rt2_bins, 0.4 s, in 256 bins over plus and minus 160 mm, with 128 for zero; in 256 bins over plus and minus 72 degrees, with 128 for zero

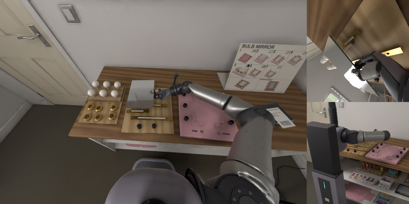R 511 35 106, -3 99 16, -1 16 -99, 0, tips 13 35 102, 18 45 103, 5 46 103, -9 37 47. Base. Head 3 56. Camera 123 3 583, 56 3 -83, 6 -100 0

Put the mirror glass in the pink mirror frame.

0 121 61 133 129 128 126 255 128 128 128 128 128 128 128 128 128 128 128 128 128 128 128 128 128
